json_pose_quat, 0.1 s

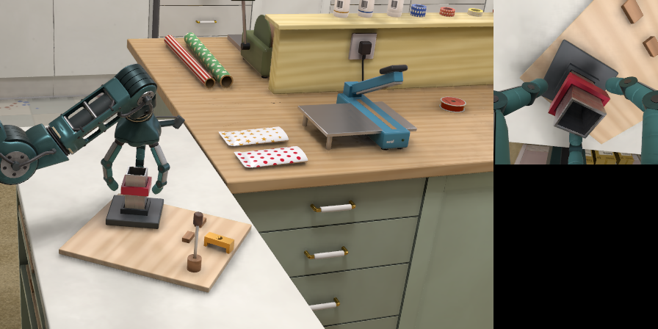R 496 228 96, 0 -3 -100, -9 -100 3, 81, tips 0 -47 152, 43 25 152, -42 24 152. Base. Camera 524 -1317 877, 12 90 -43, 99 -9 9
{"arm": {"position": [0.496, 0.228, 0.096], "rotation": [0.014, 0.999, -0.046, 0.001], "gripper": 0.081, "thumb": [0.000, -0.047, 0.152], "index": [0.043, 0.025, 0.152], "middle": [-0.042, 0.024, 0.152]}, "base": [0.000, 0.000, 0.000]}

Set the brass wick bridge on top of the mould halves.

{"arm": {"position": [0.498, 0.227, 0.123], "rotation": [0.010, 0.999, -0.050, -0.001], "gripper": 0.076, "thumb": [0.000, -0.047, 0.153], "index": [0.042, 0.025, 0.152], "middle": [-0.041, 0.024, 0.152]}}
